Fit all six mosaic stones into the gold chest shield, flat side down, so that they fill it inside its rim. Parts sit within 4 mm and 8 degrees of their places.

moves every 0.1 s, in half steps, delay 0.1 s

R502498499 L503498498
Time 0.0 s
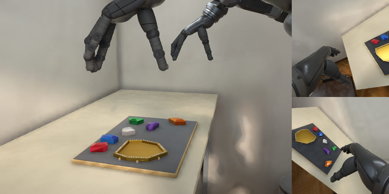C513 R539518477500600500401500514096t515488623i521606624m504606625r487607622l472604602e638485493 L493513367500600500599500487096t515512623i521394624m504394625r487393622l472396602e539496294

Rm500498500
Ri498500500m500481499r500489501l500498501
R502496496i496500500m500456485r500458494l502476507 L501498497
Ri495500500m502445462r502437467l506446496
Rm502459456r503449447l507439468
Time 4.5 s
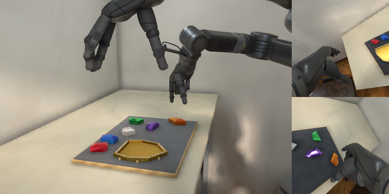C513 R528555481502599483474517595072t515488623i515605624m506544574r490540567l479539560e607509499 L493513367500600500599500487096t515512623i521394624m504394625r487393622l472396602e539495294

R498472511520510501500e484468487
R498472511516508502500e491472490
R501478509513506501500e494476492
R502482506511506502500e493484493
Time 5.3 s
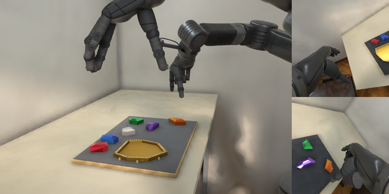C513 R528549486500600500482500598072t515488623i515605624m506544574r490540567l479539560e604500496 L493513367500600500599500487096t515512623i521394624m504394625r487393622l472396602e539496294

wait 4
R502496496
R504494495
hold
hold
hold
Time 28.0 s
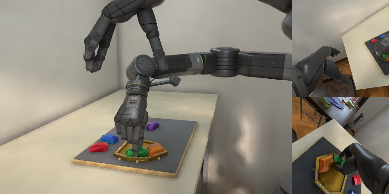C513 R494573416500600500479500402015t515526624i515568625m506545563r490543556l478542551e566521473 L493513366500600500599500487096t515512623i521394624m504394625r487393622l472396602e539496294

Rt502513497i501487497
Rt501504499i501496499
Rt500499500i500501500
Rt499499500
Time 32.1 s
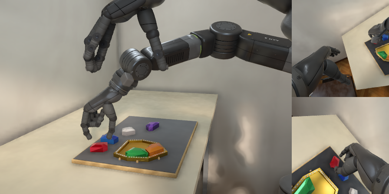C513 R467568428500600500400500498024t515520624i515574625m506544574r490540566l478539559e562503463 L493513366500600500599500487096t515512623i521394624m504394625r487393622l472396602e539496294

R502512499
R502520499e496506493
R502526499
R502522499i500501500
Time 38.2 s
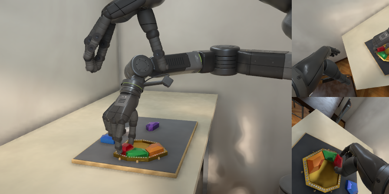C513 R486573420500600500453500412025t515519624i515573625m507545563r490542556l478542551e566520473 L493513366500600500599500487096t515512623i521394624m504394625r487393622l472396602e539496294

Rt500499500r500499500
Rt500498500i500501500
Rt500498500i500502500
Rt500496500i500504500
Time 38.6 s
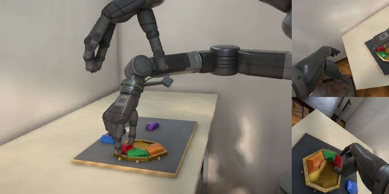C513 R486573420500600500453500412028t515516624i515575625m507545563r490542556l478542551e566520473 L493513366500600500599500487096t515512623i521394624m504394625r487393622l472396602e539496294

hold
Rt500498500i500503500m500499505r500498502l500499501
Rm500499506r500499506l501498505
Rt500501500m500500506r500499505l500498504
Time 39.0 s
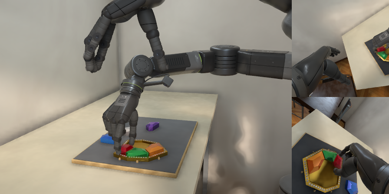C513 R486573420500600500453500412033t515513624i515579625m507544565r490540557l478541551e566520473 L493513366500600500599500487096t515512623i521394624m504394625r487393622l472396602e539496294

R499498496m500500506l501498506
R497498492m500500505r500500502
R499498491r500500502l501499504
R501496494m500500502r500500502
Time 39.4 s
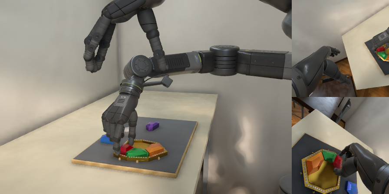C513 R485573419500600500453500412033t515514624i515579625m507544573r490540562l479539558e565520472 L493513366500600500599500487096t515512623i521394624m504394625r487393622l472396602e539496294

R502488499r500500502l500500501
R502480503r500500502
R499472510500502500500r500500502
R493470522500504500500
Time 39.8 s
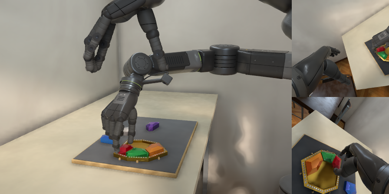C513 R485571419500600500453500412033t515514624i515579625m507544574r490540565l478539559e565519472 L493513366500600500599500487096t515512623i521394624m504394625r487393622l472396602e539496294

R476474550500510500500
R460484577500516500500e493496490
R453496595500520500500e486500483
R453502592503520501500
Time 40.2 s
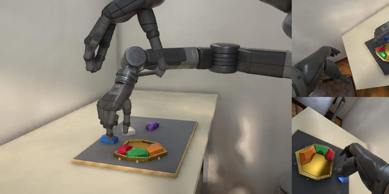C513 R479567431500600499446500416033t515514624i515579625m507544574r490540566l478539559e565518472 L493513366500600500599500487096t515512623i521394624m504394625r487393622l472396602e539496294

R466504568503514501500
R483502536501508502500
R495500513
hold
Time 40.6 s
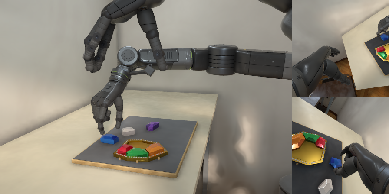C513 R473568443500600500439500421033t515514624i515579625m507544574r490540566l478539559e562519468 L493513366500600500599500487096t515512623i521394624m504394625r487393622l472396602e539496294

hold
hold
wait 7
R503506498i500501500
R503518498
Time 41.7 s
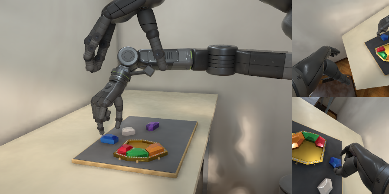C513 R473568443499600500439500421033t515514624i515579625m507544574r490540566l478539559e562519468 L493513366500600500599500487096t515512623i521394624m504394625r487393622l472396602e539496294

R503526498
R502524499
R503518498
R503510498
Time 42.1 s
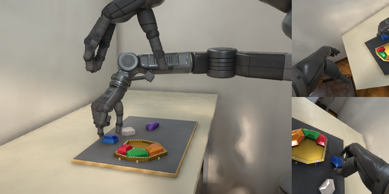C513 R473572443500600500439500421033t515514624i515580625m507544574r490540566l478539559e562522468 L493513366500600500599500487096t515512623i521394624m504394625r487393622l472396602e539496294

R503504498
hold
R502498499
hold
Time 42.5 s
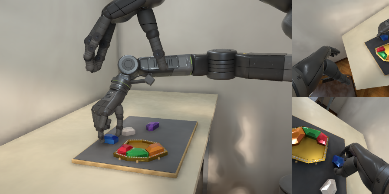C513 R473574443499600500439500421033t515514624i515580625m507544574r490540566l478539559e563523469 L493513366500600500599500487096t515512623i521394624m504394625r487393622l472396602e539496294

hold
Rt500506500i500495500
Rt500511500i500489500
Rt500512500i500488500
Rt500510500i500488500
Rt500501499i500497499
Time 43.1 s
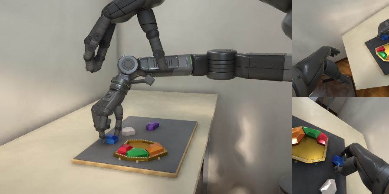C513 R473574443499600500439500421021t515522624i515572626m507544574r490540566l478539559e562523468 L493513366500600500599500487096t515512623i521394624m504394625r487393622l472396602e539496294

Rt500507498i501491498m500500498r500500498l501501498
Rt501514496i502485496m500500497r500500497
Rt501517496i502485496m500500497l501501497
Rt501518496i502483496m500500497r500500497
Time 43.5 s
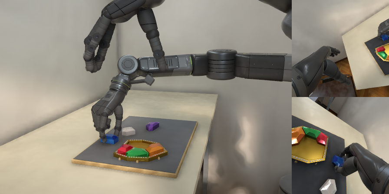C513 R473574443500600500439500421020t515522624i515570625m507544572r490540564l479540558e562523468 L493513366500600500599500487096t515512623i521394624m504394625r487393622l472396602e539496294

Rm500500497r500500497l500500498
R503490498m500500497l500500498
R503480498m500500497r500500497l500500498
R503468498499502498500
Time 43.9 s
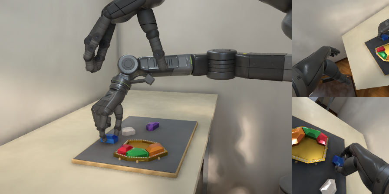C513 R473574443500600500439500421020t515522624i515570625m507544568r490540561l479540555e562522468 L493513366500600500599500487096t515512623i521394624m504394625r487393622l472396602e539496294

R505462497499506498500m500500497r500501497l500501498
R510462493502520499500
R517468489503536501500m500500497r500501498l500501498e532464536
R525476483500552500500e538454542
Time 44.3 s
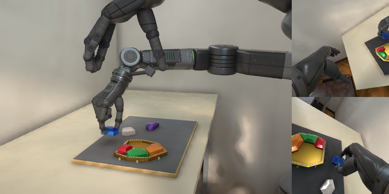C513 R474567442500600500432501427020t515522624i514570625m507544565r490541558l478541553e564519470 L493513366500600500599500487096t515512623i521394624m504394625r487393622l472396602e539496294

R532486479498564501500
R532492476498568501500m500501499r500501499l500501499
R531494474498570501500
R531496474500570500500
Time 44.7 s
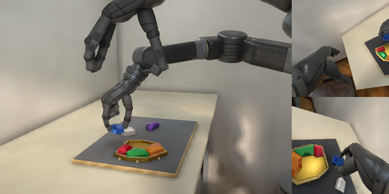C513 R479565439500600500407500462020t515522624i514570625m507544563r490542557l478542551e572509478 L493513367500600500599500487096t515512623i521394624m504394625r487393622l472396602e539496294

R532496476500572500500r499502499e502442482
R532498476499574498500e490448468
R530500477500574500500e483456461
R529504478500570500500
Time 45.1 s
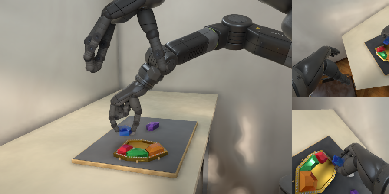C513 R485565434500600500401500511020t515522624i514570625m507545563r490543556l478542551e574497476 L493513366500600500599500487096t515512623i521394624m504394625r487393622l472396602e539496294

R527506479500564500500e474496469
R520508484500550500500e473510475
R515508490500532500500e482510483
R508504494500516500500e489508491
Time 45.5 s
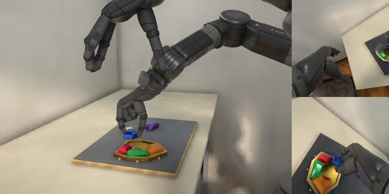C513 R490567431500600500412499548020t515522624i514570625m507545563r490543556l478542551e570495470 L493513366500600500599500487096t515512623i521394624m504394625r487393622l472396602e539496294

R503500498e494504494
hold
hold
hold
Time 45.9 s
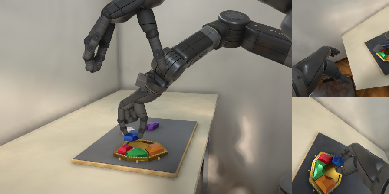C513 R490567431500600500415500552020t515522624i514570625m507545563r490543556l478542551e569495469 L493513366500600500599500487096t515512623i521394624m504394625r487393622l472396602e539496294

hold
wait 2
R503502498500502500500
R503506498
R503512498500502500500
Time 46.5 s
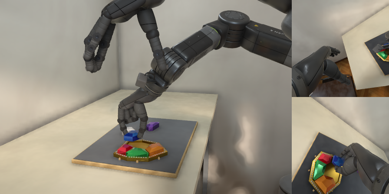C513 R490568431500600500415500552020t515522624i514570625m507545563r490543556l478542551e569495469 L493513366500600500599500487096t515512623i521394624m504394625r487393622l472396602e539496294

R502514499
R502514499
R502510499
R502508499
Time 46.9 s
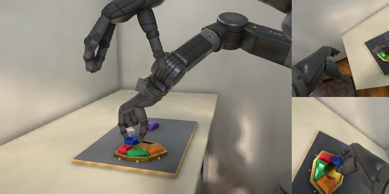C513 R490571430500600500415500553020t515522624i514570625m507545563r490543556l478542551e568497468 L493513366500600500599500487096t515512623i521394624m504394625r487393622l472396602e539496294

R502506499
hold
R500500500
hold
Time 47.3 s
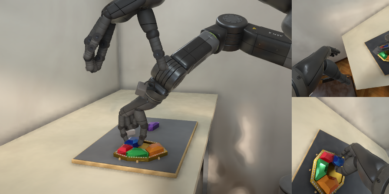C513 R490573430500600500415500553020t515522624i514570625m507545563r490543556l478542551e567498468 L493513366500600500599500487096t515512623i521394624m504394625r487393622l472396602e539496294

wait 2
Rt500509498i501491498
Rt500501500i500499500
Rt500499500i500501500
Rt500498500i500502500
Rt500498500i500502500
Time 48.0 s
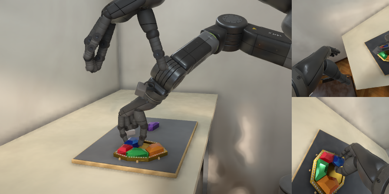C513 R490573431500600500415500553023t515521624i514572626m507545563r490543556l478542551e567498468 L493513366500600500599500487096t515512623i521394624m504394625r487393622l472396602e539496294

Rt500498500i500502500
Rt500496500i500504500m500499504r500498504l501498502
Rt501497500i501504500m500499506r500499503l500499502
Rm500500507r500498507l500499504
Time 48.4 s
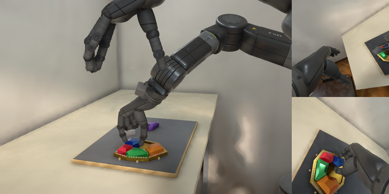C513 R490573431500600500415500553027t514518624i514575626m507544565r490542558l478541552e567498468 L493513366500600500599500487096t515512623i521394624m504394625r487393622l472396602e539496294

Rm499500506r500500504l500499503
R498498501m499500505r500500504l501497504
R495498503r500500502l501498503
R495498503m500500502r500500502l501500504
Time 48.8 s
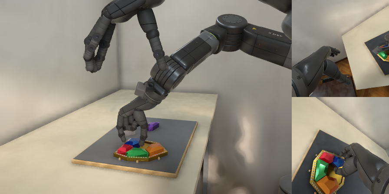C513 R490573431500600500415500553029t515517624i515577626m506544573r490542563l478539556e567498468 L493513366500600500599500487096t515512623i521394624m504394625r487393622l472396602e539496294

Rr500500502
R502492499
R503484498r500499501
R507476503
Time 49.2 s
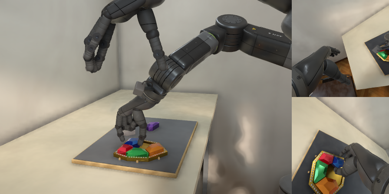C513 R489572431500600500415500553029t515516624i515578626m506544574r490541565l479539560e567498468 L493513366500600500599500487096t515512623i521394624m504394625r487393622l472396602e539496294

R509470510r500499501
R517470537500498500500e527488525
R530474574499494498500e550494553
R542484609500492500500e577504578
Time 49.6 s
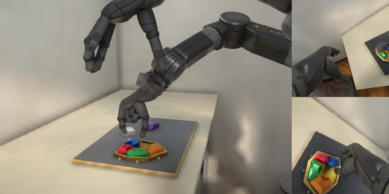C513 R491567436500600500415500552029t515516624i515578626m506544574r490540566l479539560e570496471 L493513366500600500599500487096t515512623i521394624m504394625r487393622l472396602e539496294

R553492633500490500500e593534594
R556502636500490500500
R550506625500490500500
R539510594500492500500
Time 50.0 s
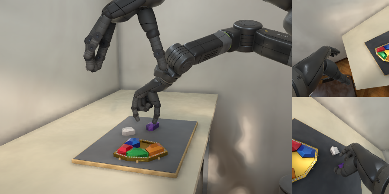C513 R501566462500600500412500547029t515516624i515578626m506544574r490540566l479539560e588500488 L493513367500600500599500487096t515512623i521394624m504394625r487393622l472396602e539496294

R524506556
R511502524
R504498507
hold
